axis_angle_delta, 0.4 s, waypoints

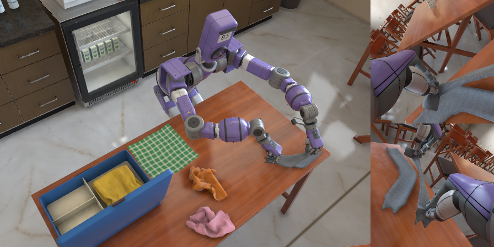R 677 -22 103, 2 1 -100, 87 49 2, 0, tips 14 38 125, 21 49 125, 4 49 126, -13 47 122. L 769 155 104, 3 -1 -100, -98 21 -3, 0, tips 15 -38 126, 21 -51 126, 4 -50 126, -13 -47 122. Base. Camera 1143 -976 1486, -50 41 -77, 61 80 3

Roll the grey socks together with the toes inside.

right position: 0.4 7.2 -0.8; rotation: 0.15 -0.43 0.89 0.6; thumb: 0.2 1.6 -0.6; index: -0.1 -0.7 -0.3; middle: 0.0 -0.6 -0.3; ring: 0.0 0.0 0.0
left position: 0.5 7.2 -0.9; rotation: 0.16 0.19 0.97 0.2; gripper: 0.0; thumb: 0.2 -1.7 -0.5; index: 0.0 0.7 -0.3; middle: 0.0 0.5 -0.3; ring: 0.0 0.0 0.0
base: 0.0 0.0 0.0
